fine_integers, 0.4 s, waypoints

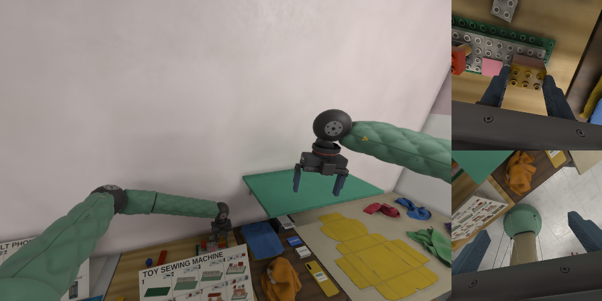R 612 -200 580, 0 0 -100, 0 -100 0, 110. L 782 151 78, 0 0 -100, 37 -93 0, 47. Base. Camera 159 14 873, 92 16 -36, 17 -99 0
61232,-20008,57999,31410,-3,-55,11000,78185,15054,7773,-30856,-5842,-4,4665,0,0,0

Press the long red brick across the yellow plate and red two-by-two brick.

61016,-19989,58084,31413,1,-32,11000,78021,15111,8132,-30852,-5839,6,6165,-18,2,1
